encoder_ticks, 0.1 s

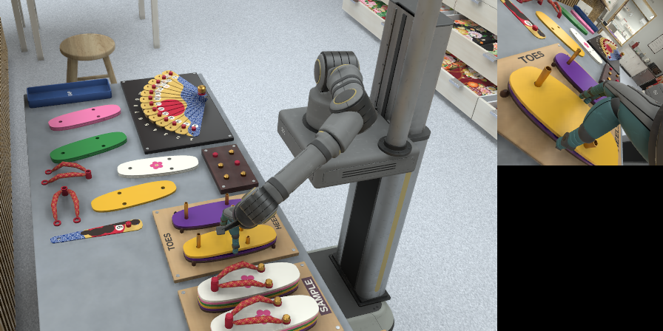R joints 102 -79 123 67 28 79 121, 428 268 32, 6 -1 -100, 2 -100 1, 76, tips 13 -3 104, 18 86 105, 3 85 105. Torso joints 589. Base. Camera 738 1208 984, -28 -75 -60, -95 31 5
3207,1154,3443,2814,2365,2949,3430,76,13,-3,104,18,86,105,3,85,105,589,0,0,2048

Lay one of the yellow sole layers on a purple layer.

3207,1149,3446,2813,2368,2945,3433,73,12,-1,105,18,87,105,3,83,105,589,0,0,2048
